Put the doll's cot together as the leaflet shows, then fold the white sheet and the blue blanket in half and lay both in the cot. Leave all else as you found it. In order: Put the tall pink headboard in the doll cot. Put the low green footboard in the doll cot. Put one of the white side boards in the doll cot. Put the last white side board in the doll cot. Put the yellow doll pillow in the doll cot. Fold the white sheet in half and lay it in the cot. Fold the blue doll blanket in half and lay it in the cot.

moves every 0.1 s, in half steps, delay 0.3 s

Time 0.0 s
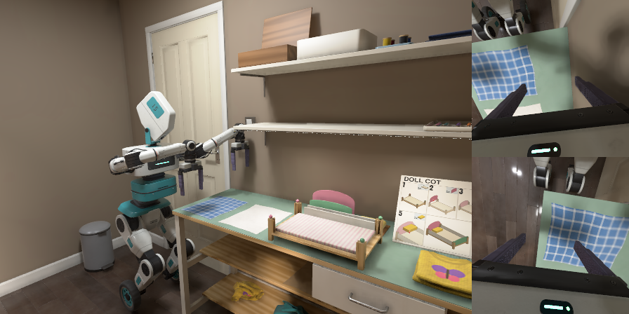C510 R432623643500600500564500577128e369566604 L503607716500600500564500577128e440571691

hold
B499500496
B496500487
B492500474
L498498498 B488500462
R498500498 B484501451
B482501441
L500500500 B480501434
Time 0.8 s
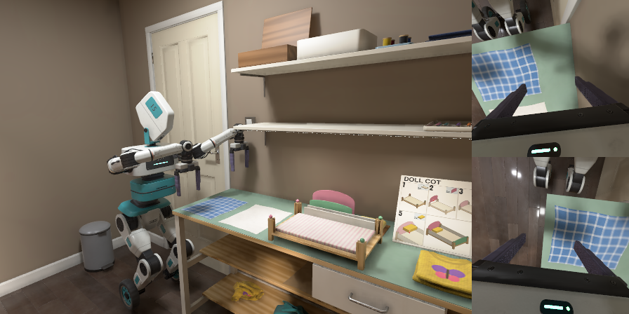C510 R424623640500600500570500572128e358566606 L500607707500600500570500572128e435571687

R498500500 L500500498 B478501429
B477502427
B477502426
L500500500 B478502428
B479501433
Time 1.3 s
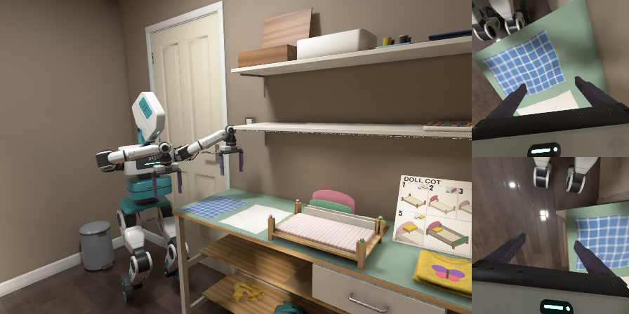C510 R397623632500600500584500554128e329566612 L487607680500600500584500554128e421571677

B481501439
B484501447
B488501458
R502500500 L502502500 B491500470
L502502502 B495500482
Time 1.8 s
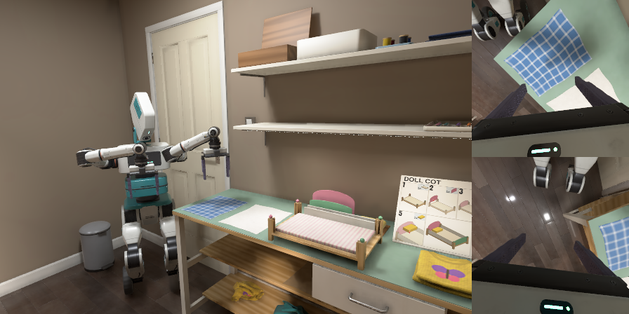C510 R363623632500600500596500529128e289566635 L463607654500600500596500529128e396571668

L502500502 B499500492
R502500498 B503500489
L502502500 B508500476
L498500498 B512500460
B516499447
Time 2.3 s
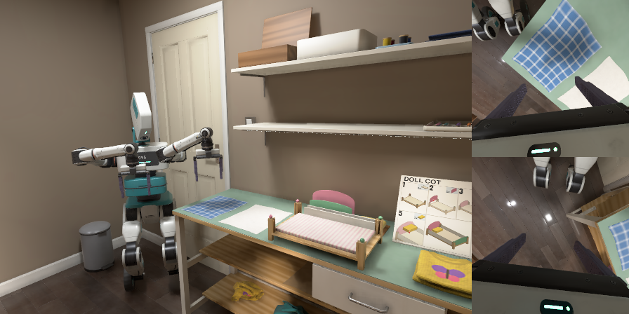C510 R355623633500600500598500521128e281566640 L456607647500600500598500522128e390571666

R498500500 L498500498 B519499438
B520499433
L498500498 B520498431
B520498434
B518499441
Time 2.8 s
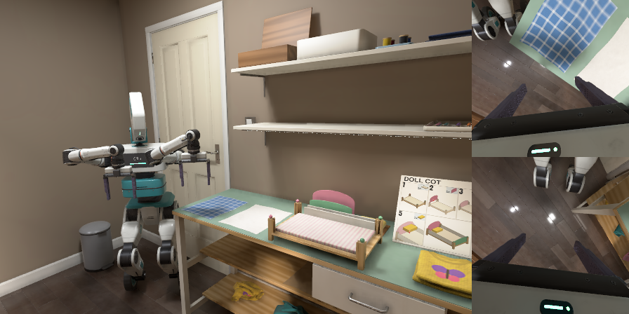C510 R336623623500600500600500504128e267566643 L438607619500600500600500504128e379571652

B515500450
L504500502 B511500463
B506499478
R502500500 L504500502
hold
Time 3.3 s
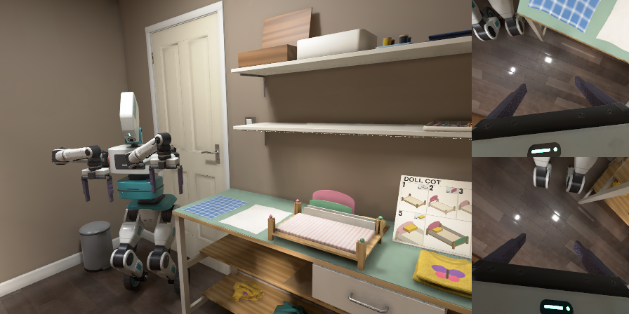C510 R311623616500600500598500481128e247566652 L409607589500600500598500481128e358571634

hold
L500500500
R500500500
hold
hold
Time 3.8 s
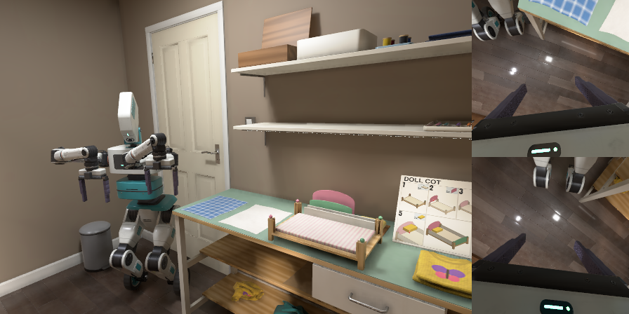C510 R308623616500600500598500479128e244566654 L406607587500600500598500479128e354571631

hold
R500494500 L500494500
R500484500e500484500 L500484500e500484500
R500468500e500468500 L500468500e500468500
R500456500e500458500 L500456500e500458500
R500448500e502454500 L500448500e502452500
R500454500e502456500 L500454500e502456500
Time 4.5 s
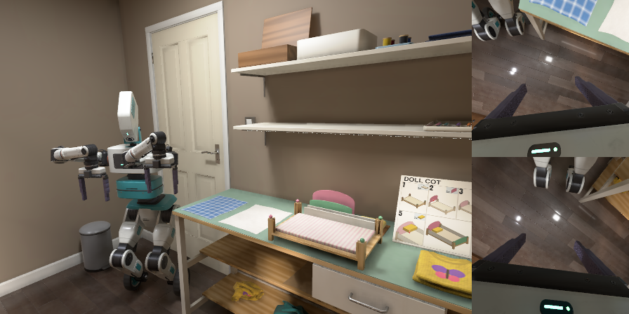C510 R308619616500600500598500479128e244562654 L406603587500600500598500479128e354567631

R500462500e500462500 L500462500e500462500
R500464500e500462500 L500464500e500462500
R500462500e500462500 L500462500e500462500
R500464500e500464500 L500462500e500464500
R500466500e500466500 L500466500e500464500
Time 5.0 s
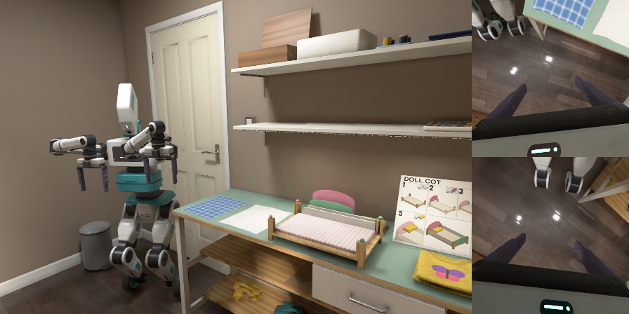C510 R308606616500600500598500479128e244550654 L406590587500600500598500479128e354555631

R500468500e500466500 L500468500e500466500
R500466500e500466500 L500466500e500466500
R500468500e500466500 L500468500e498468500
R500478500e498470498 L500478500e496472500
L500492500
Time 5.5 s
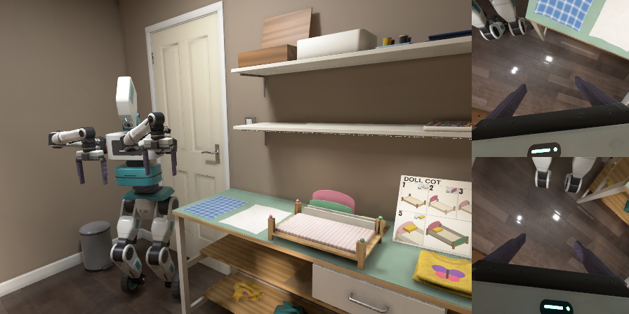C510 R308597616500600500598500479128e244542654 L406581587500600500598500479128e354547631

R500500500
hold
hold
hold
hold
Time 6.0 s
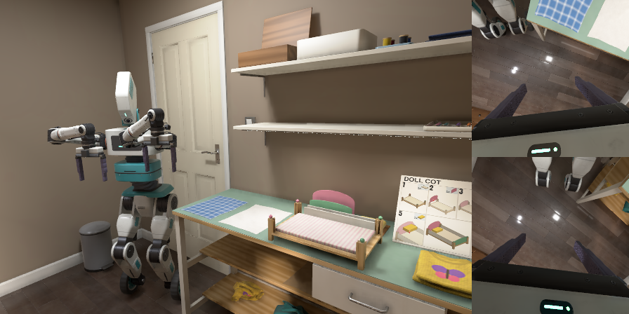C510 R308594616500600500598500479128e244537654 L406578587500600500598500479128e354542631

R498502500500504498500
R492506501500512496500
R486512503501522492500
R479518506501532486500
R473524510501542482500
R467528512504552478500
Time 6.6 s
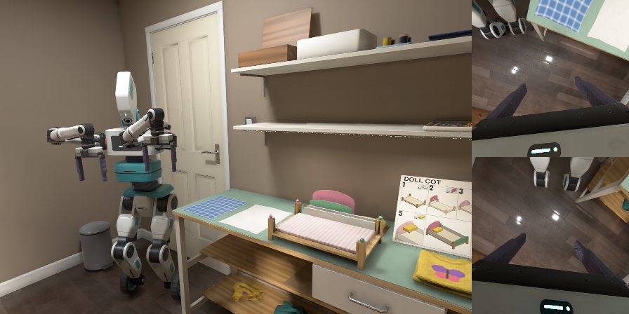C510 R307595616502600500596498472128e241538655 L406578587500600500598500479128e354541631

R465530517506560476500e428542545
R462530523508564477500e426548555
R462532529512568475500
R463530533514570475500
R465528537516570475500
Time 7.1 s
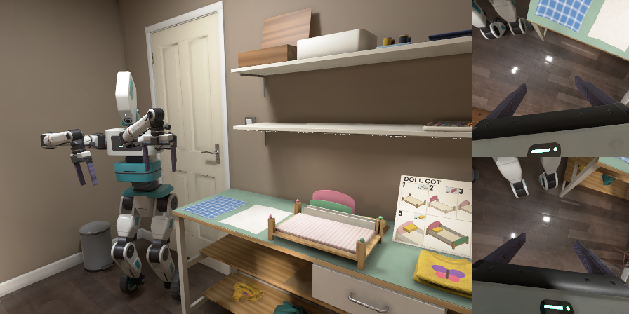C510 R298602620521598497570483431128e222548667 L406578587500600500598500479128e354541631

R467522540516568475500
R471518540518562477500
R475516538517556481500
R479512535515548483500e475518564
R486508531513538485500
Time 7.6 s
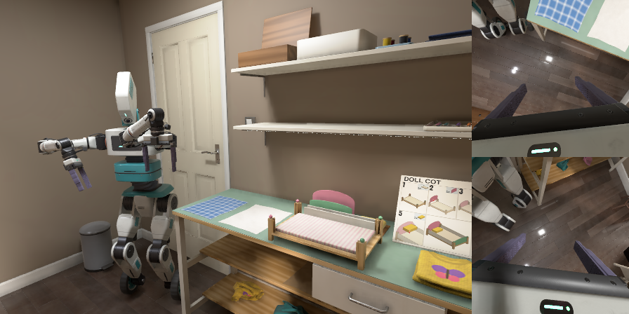C510 R289609629539592490514484402128e207556685 L406578587500600500598500479128e354541631

R490506523511528489500
R493504514506518494500
R497502508504508498500
hold
R500500500 L500500500
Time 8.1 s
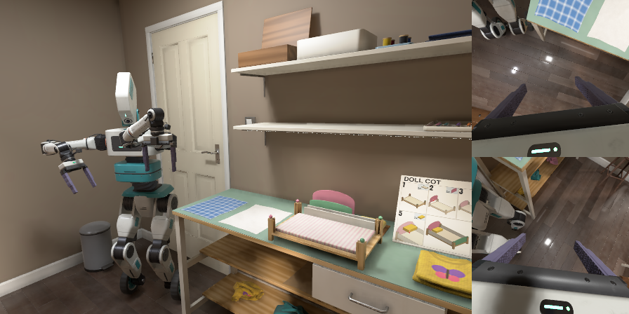C510 R284612638547587483469499405128e200559703 L406577587500600500598500479128e354542631

hold
hold
L502498500
L514492501500498496500
L538478507499496490500
L563462513497492486500
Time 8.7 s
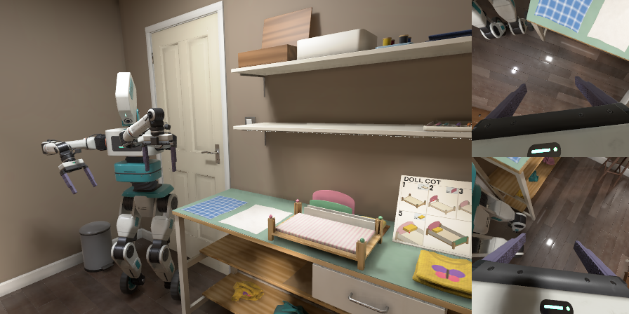C510 R284612639547587484467500406128e200559703 L406577587500600500598500479128e354542631

L587446521500488480500
L608430534500484472500
L624414552503482466500e550484482
L637398573507476462500e564484479
L641386597511470461500e574480482
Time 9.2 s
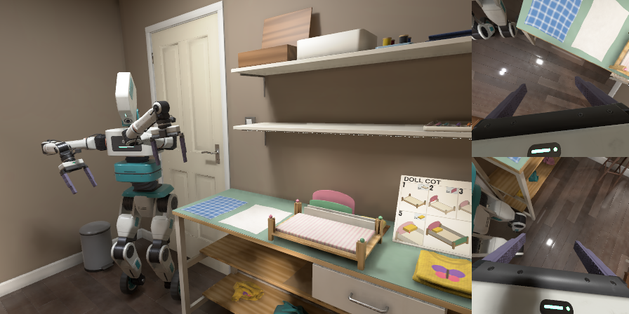C510 R284612639547587484467500406128e200559703 L422567591514599500598486486128e359539629

L637374623515466457500e579478486
L623362650521460457500e583476492
L603356674527454458500e591476495
L576354692533450460500e592480501
L539354700537444465500e598484507
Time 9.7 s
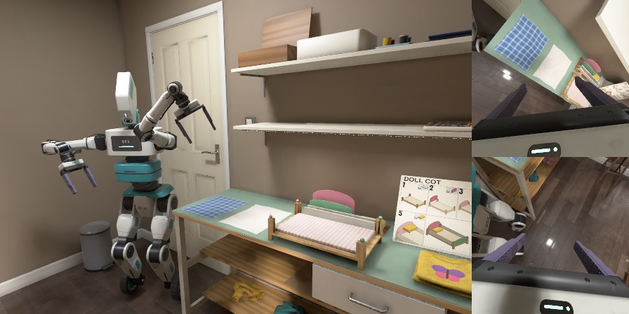C510 R284612639547587484467500406128e200559703 L462532622549585522585448511128e382531624

L501356697542438471500e603488514
L466362684546434477500e603492520
L436370662547432484500e598496525
L412380630547430492500e596500531
L397390592544428497500e593504539
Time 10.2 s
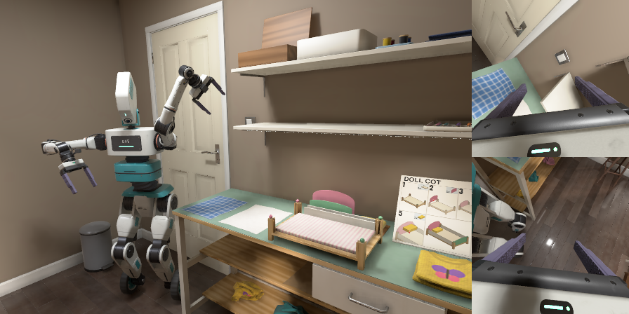C510 R284612639547587484467500406128e200559703 L471496670547556568557422525128e404526626

L391404556542430501500e585508541
L396418522540432505500e577514540
L406430495538436507500e571516539
L420442472531440508500e563516541
L437454457527446508500e553514538
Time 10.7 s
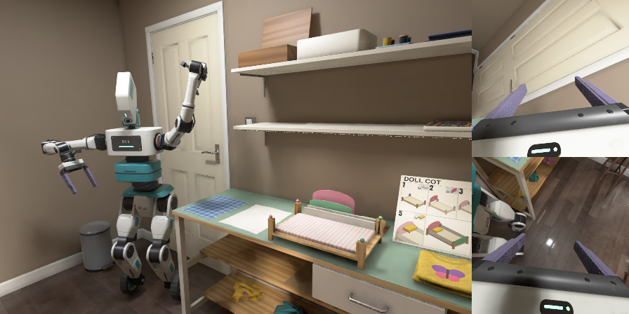C510 R284612639547587484467500406128e200559703 L442464697485516598538410520128e433526638

L453468452521454508500e544516533
L467478453518462505500e536514529
L477484460514470505500e528512524
L486490471510478505500
L493496481506488502500
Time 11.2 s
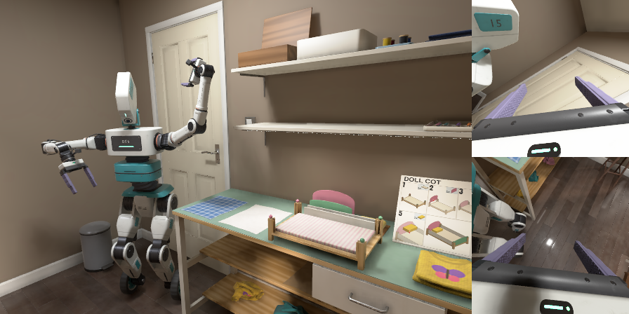C510 R284612639547587484467500406128e200559703 L427453687444493583536408516128e444529646

hold
hold
hold
hold
hold
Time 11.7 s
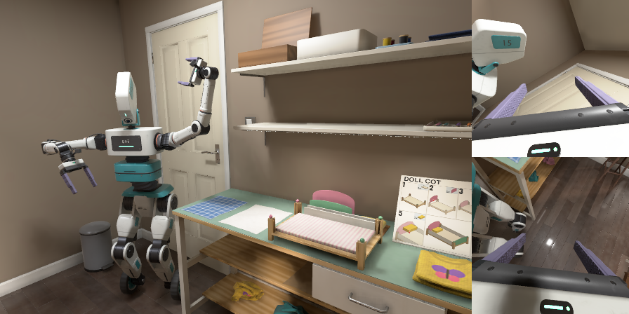C510 R284612639547587484467500406128e200559703 L424452682434486574536408515128e448531649

hold
L502500502
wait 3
L498500500
L488500493500496498500
L467502479500490498500
L435508459500484496500
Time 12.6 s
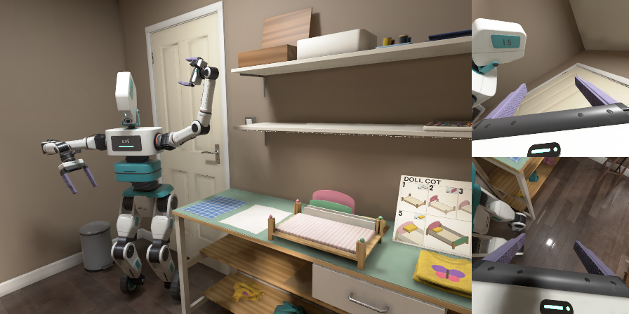C510 R284612639547587484467500406128e200559703 L424452682434486574536408515128e449531650

L401520434499476492500
L372540410495468488500e500516494
L352566391491462483500e503518492
L339598375484458477500e501524492
L334636365476458470500e499526490
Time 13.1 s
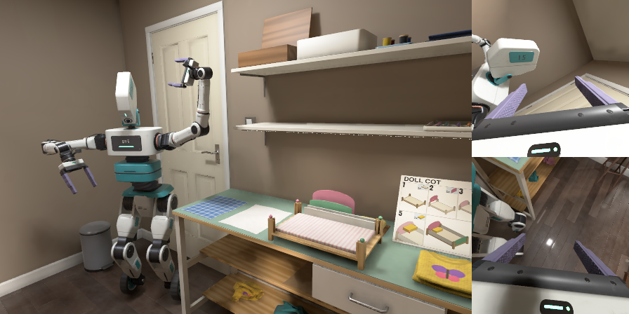C510 R284612639547587484467500406128e200559703 L407455671423490563529406521128e448533648

L342676362467464463500e499528490
L359714371457472459500e499534488
L382744389451482454500e501538490
L410760413445496452500e502538494
L438764441444510450500e502536496
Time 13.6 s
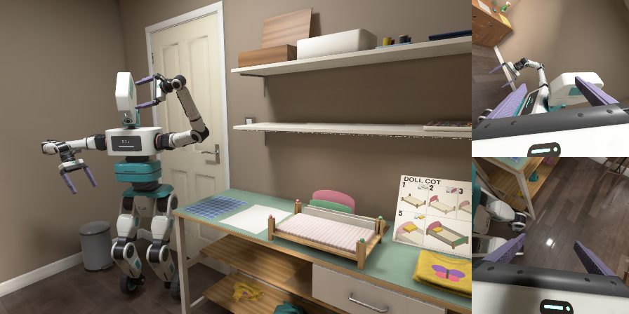C510 R284612639547587484467500406128e200559703 L363492636408524531492412547128e447539645

L464758471443524452500e500534496
L484738499445536458500e502538498
L498712522451544464500e502536500
L507682539458550469500e502526500
Re500500500 L512650547464550475500e502524502
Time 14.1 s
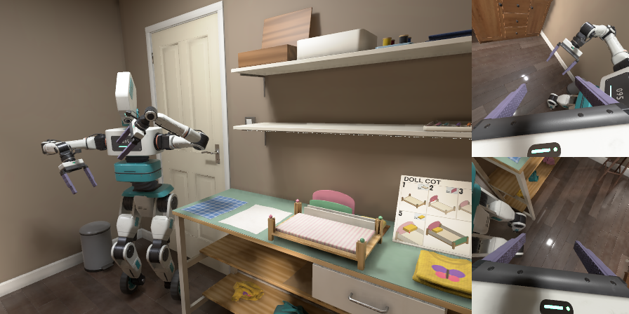C510 R284612639547587484467500406128e200559703 L344562619431572512470457585128e447550643

L512618551471546482500e502524502
L510588549479540488500e502520502
L507562541484532493500e502514502
L506540529490522495500e502512502
L503520514496512498500e500502500
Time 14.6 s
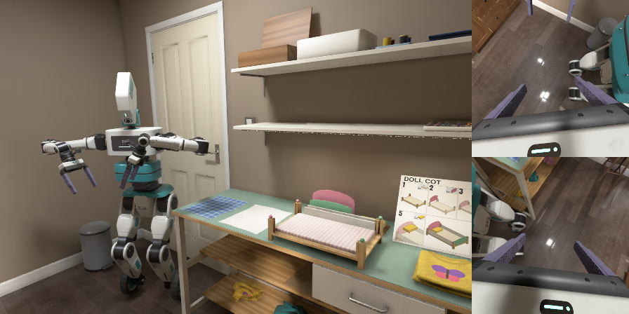C510 R284612639547587484467500406128e200559703 L346607632456589508511496599128e448559643

L502506504
hold
hold
hold
hold
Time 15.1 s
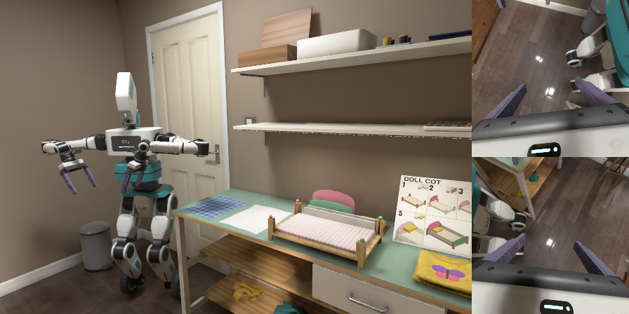C510 R284612639547587484467500406128e200559703 L347613636459591509522500598128e448560644

hold
L498500500
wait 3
B504500500
B512500499
L500500496 B522500498
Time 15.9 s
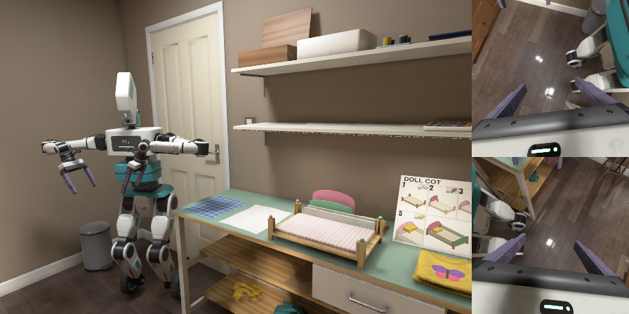C510 R284612639547587484467500406128e200559703 L347613636459591509521500598128e448560643

B531500498
B540500497
B548500497
B554500496
B559500496
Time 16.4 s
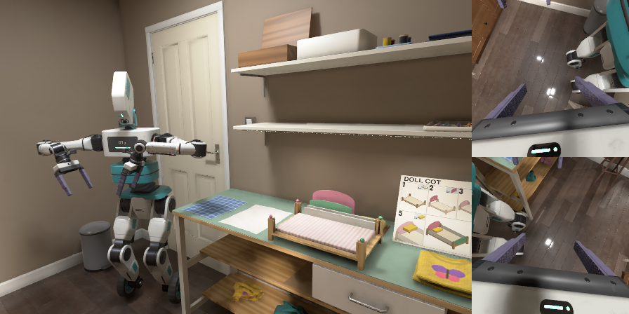C510 R280612626547587483466500406128e197559691 L343612622459591509522500598128e445560629

B563499495
B566499495
B567500495
B566500495
B564500495
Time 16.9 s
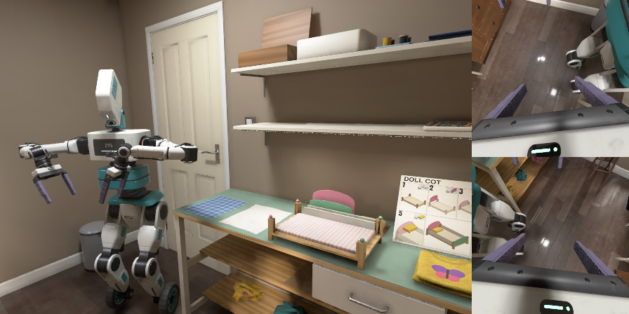C510 R271612594547587482465500406128e188559661 L334613589459591510524500597128e435560595

B560500496
B556500496
L500500502 B550499496
B543499497
B534500497
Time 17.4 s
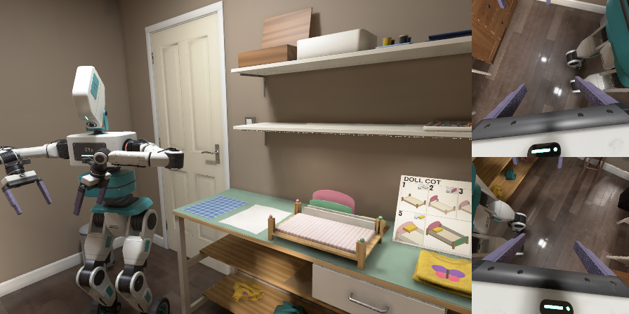C510 R262612564546587482463500407128e181559635 L325613558459591511525500597128e427560565

B525500498
B516500499
B507500500
B502500502
B503500505
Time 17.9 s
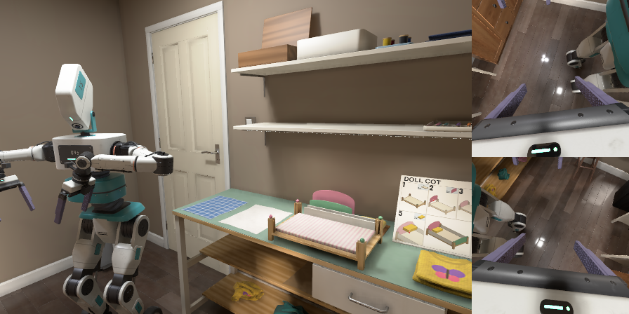C510 R256612545546587482462500407128e175559613 L318613538459591511526500596128e420560541

B507500510
B510500514
B513501518
B515501522
B518500527
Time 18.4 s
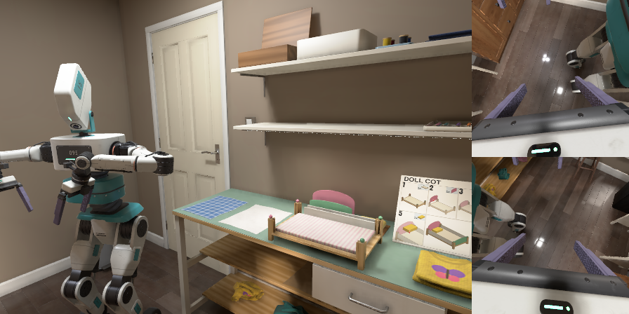C510 R257612540547587483465500406128e175559607 L320613536459591510524500597128e422560541

B520500531
L500500500 B523501534
R502500498 L502500500 B526501538
B528501542
B530501546
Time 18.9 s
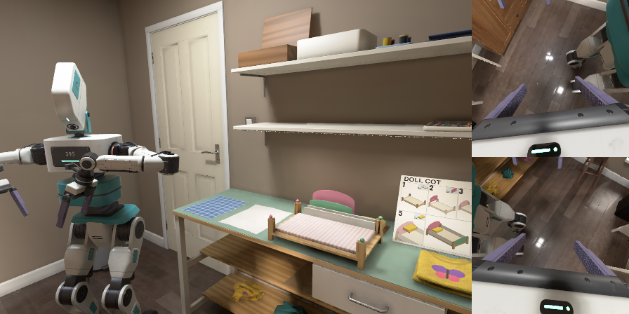C510 R265612525548587488475500403128e175559582 L328613527458591505513500599128e428560544

B532502549
B535502553
B537502556
B539502559
B541502562
